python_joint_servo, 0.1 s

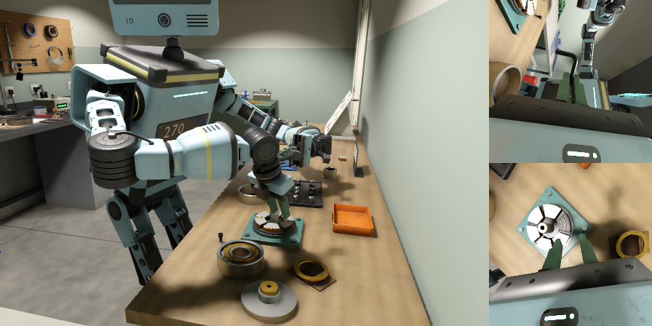R joints 92 41 -78 96 -94 71 -20, 529 -136 99, 10 38 -92, 95 -31 -2, 33. L joints 59 43 -49 91 -34 77 4, 418 118 174, -36 -93 0, 1 0 100, 6. Torso joints 468. Base. Camera 851 -875 478, -48 83 -30, 86 50 0
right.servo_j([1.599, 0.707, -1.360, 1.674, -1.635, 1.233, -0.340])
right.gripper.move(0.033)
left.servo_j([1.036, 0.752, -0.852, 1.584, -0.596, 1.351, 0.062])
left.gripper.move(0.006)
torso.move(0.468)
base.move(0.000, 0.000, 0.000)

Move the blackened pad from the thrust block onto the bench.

right.servo_j([1.580, 0.698, -1.356, 1.702, -1.648, 1.196, -0.376])
left.servo_j([1.036, 0.752, -0.852, 1.585, -0.596, 1.350, 0.062])
left.gripper.move(0.000)
